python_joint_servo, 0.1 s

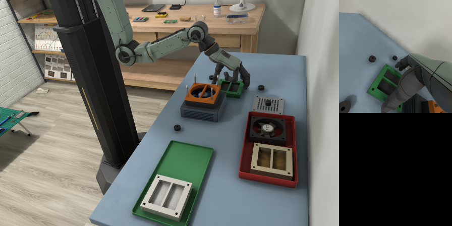R joints -12 0 113 -3 -75 4, 559 112 38, 1 0 -100, 99 14 1, 115, tips 20 -13 148, 31 125 149, 8 125 150, -13 48 80. Torso joints 684. Camera 876 -818 623, -46 66 -60, 86 50 -12
arm.servo_j([-0.208, -0.004, 1.966, -0.044, -1.310, 0.067])
arm.gripper.move(0.115)
arm.move_thumb(0.020, -0.013, 0.148)
arm.move_index(0.031, 0.125, 0.149)
arm.move_middle(0.008, 0.125, 0.150)
arm.move_ring(-0.013, 0.048, 0.080)
torso.move(0.684)

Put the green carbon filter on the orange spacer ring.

arm.servo_j([-0.213, -0.022, 1.936, -0.055, -1.252, 0.082])
arm.move_thumb(0.019, -0.012, 0.148)
arm.move_index(0.031, 0.125, 0.150)
arm.move_ring(-0.013, 0.048, 0.079)
